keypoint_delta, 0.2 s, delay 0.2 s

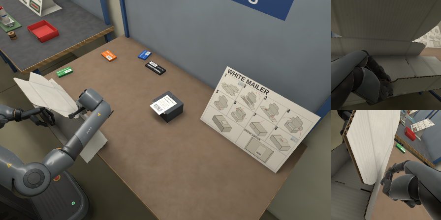R -369 848 657, 0 100 1, -60 -1 80, 0, tips 36 77 94, 30 110 121, 6 41 64, -13 38 59. L -576 931 664, 69 66 -31, -63 33 -70, 0, tips 17 -35 123, 23 -47 124, 6 -51 124, -13 -53 119. Base. Camera 1811, 0 78 63, 100 0 0

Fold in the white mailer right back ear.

R529502485503499504503499504t500500500i500500500m500500500r500500500 L500501501500499499500499499t508465483i498523486m500502499r500506497 B500500500
